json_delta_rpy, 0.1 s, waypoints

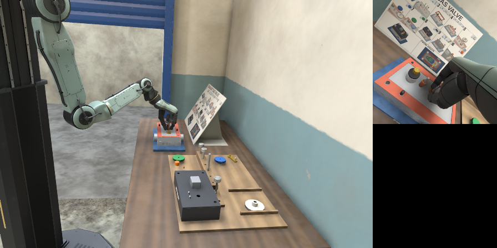R 387 441 885, 5 3 -100, 90 42 6, 3, tips 20 40 148, 22 71 151, 8 54 76, -13 51 68. Base. Camera 748 -782 1343, -20 92 -32, 97 23 7

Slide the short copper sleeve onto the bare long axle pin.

{"arm": {"position": {"x": -0.5, "y": -0.4, "z": 0.0}, "grip": 0.08, "thumb": {"thumb_x": 0.0, "thumb_y": -5.8, "thumb_z": 0.0}, "index": {"index_x": -1.0, "index_y": 5.0, "index_z": -0.5}, "middle": {"middle_x": 0.0, "middle_y": -0.5, "middle_z": 1.4}, "ring": {"ring_x": 0.1, "ring_y": -0.8, "ring_z": 0.5}}, "base": {"forward": 0.0, "left": 0.0, "turn_left": 0.1}}
